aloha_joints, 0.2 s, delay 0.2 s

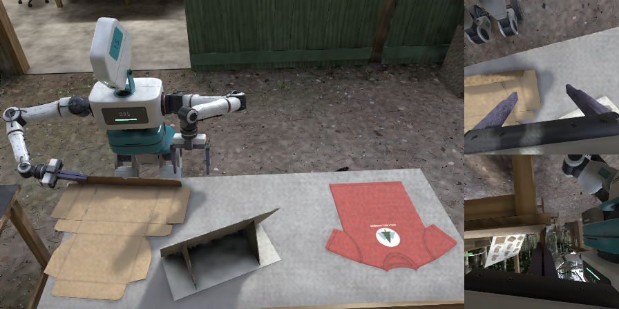R joints 47 85 -70 111 -14 58 87, 359 -185 851, 5 98 -20, -97 9 23, 2. L joints 123 67 -98 112 -77 97 -139, 430 317 944, 21 -2 -98, 8 100 0, 128. Torso joints 211. Base. Camera 1574 483 2045, -75 1 -66, 3 100 -2
[2.150, 1.174, -1.713, 1.960, -1.350, 1.686, -2.432, 1.00, 0.829, 1.483, -1.223, 1.934, -0.236, 1.013, 1.527, 0.02, 0.211, 0.000, 0.000, 0.000]

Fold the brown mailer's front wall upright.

[2.150, 1.174, -1.713, 1.960, -1.350, 1.686, -2.432, 1.00, 0.785, 1.550, -1.222, 2.014, -0.191, 0.946, 1.223, 0.03, 0.211, 0.000, 0.000, 0.000]
